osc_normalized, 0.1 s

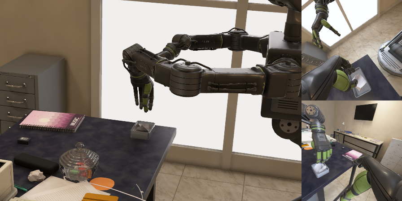R 530 -120 137, 0 55 -83, 88 40 27, 96, tips 15 -12 123, 21 106 124, 4 106 125, -13 107 122, -28 104 102. L 498 88 102, -12 18 -98, 0 98 19, 21, tips 15 -28 124, 21 -65 125, 4 -65 125, -13 -65 121, -28 -67 109. Camera 130 1742 756, 20 -92 -35, -97 -23 4

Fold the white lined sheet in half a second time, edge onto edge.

[0.000, 0.000, 0.000, 0.000, 0.000, 0.000, -1.00, 0.000, 0.000, 0.000, 0.000, 0.000, 0.000, 0.000, 0.000, 0.000, 0.000, 0.000, 0.000, 0.000, 0.000, 0.000, 0.001, 0.004, 0.005, 0.000, 0.000, 0.000, 0.56, 0.000, 0.000, 0.000, 0.000, 0.000, 0.000, 0.000, 0.000, 0.000, 0.000, 0.000, 0.000, 0.000, 0.000, 0.000]
